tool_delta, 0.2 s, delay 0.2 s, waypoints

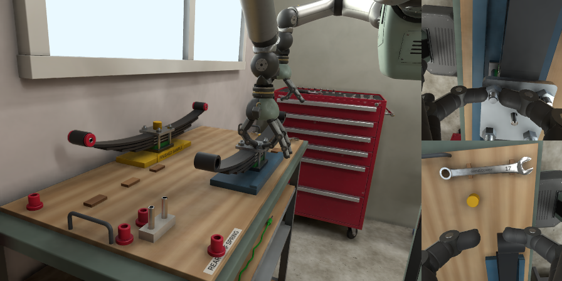R 280 155 1264, 1 100 0, 91 0 -42, 23, tips 0 -21 128, 23 98 133, 0 20 131, -23 102 129. L 155 245 852, 3 100 -2, -91 4 41, 11, tips 0 17 129, 23 -80 144, 0 -12 131, -23 -79 145. Base. Camera 343, 1 26 97, 100 -5 0

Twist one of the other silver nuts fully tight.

R500500500499500500500t500499500i500504496m500500500r500500500 L499499500501501519489t500480486i500501500m500531474r500501500 B500500500
